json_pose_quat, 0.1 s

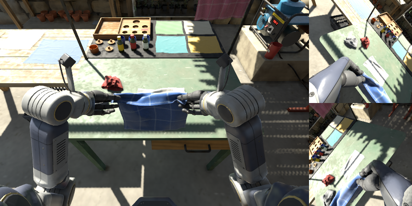R 449 -93 1087, 43 74 -51, 48 -67 -57, 0, tips 15 46 124, 22 52 126, 2 46 125, -13 47 121, -28 49 109. L 448 134 1087, 43 -75 -51, -48 -67 57, 0, tips 16 -43 125, 22 -52 126, 7 -50 127, -13 -47 121, -28 -49 109. Base. Head 0 52. Camera 108 0 1495, 61 0 -79, 0 -100 0
{"right": {"position": [0.449, -0.093, 1.087], "rotation": [0.382, -0.858, -0.138, -0.314], "gripper": 0.000, "thumb": [0.015, 0.046, 0.124], "index": [0.022, 0.052, 0.126], "middle": [0.002, 0.046, 0.125], "ring": [-0.013, 0.047, 0.121], "little": [-0.028, 0.049, 0.109]}, "left": {"position": [0.448, 0.134, 1.087], "rotation": [0.384, 0.858, -0.140, 0.310], "gripper": 0.000, "thumb": [0.016, -0.043, 0.125], "index": [0.022, -0.052, 0.126], "middle": [0.007, -0.050, 0.127], "ring": [-0.013, -0.047, 0.121], "little": [-0.028, -0.049, 0.109]}, "base": [0.000, 0.000, 0.000], "head": [0.000, 0.907]}

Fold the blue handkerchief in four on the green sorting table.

{"right": {"position": [0.452, -0.090, 1.072], "rotation": [0.383, -0.860, -0.138, -0.307], "thumb": [0.020, 0.077, 0.106], "index": [0.018, 0.029, 0.115], "middle": [0.005, 0.038, 0.120]}, "left": {"position": [0.452, 0.135, 1.071], "rotation": [0.383, 0.861, -0.135, 0.307], "thumb": [0.020, -0.080, 0.105], "index": [0.019, -0.028, 0.115], "middle": [0.005, -0.037, 0.119], "little": [-0.028, -0.050, 0.109]}}
